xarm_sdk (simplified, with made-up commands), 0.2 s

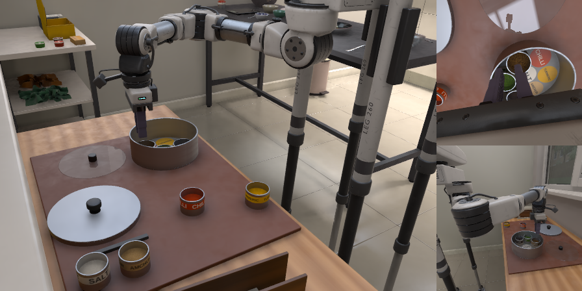R 671 -63 107, 0 0 -100, -7 -100 0, 20. Base. Camera 857 804 534, -37 -80 -48, -91 41 1
arm.set_servo_cartesian([670.8, -62.5, 106.6, 180.0, -0.1, -3.8])
arm.set_gripper_position(151)
base.move(0.0, 0.0, 0.0)

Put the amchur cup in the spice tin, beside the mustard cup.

arm.set_servo_cartesian([686.7, -9.4, 109.0, 180.0, 0.0, -3.8])
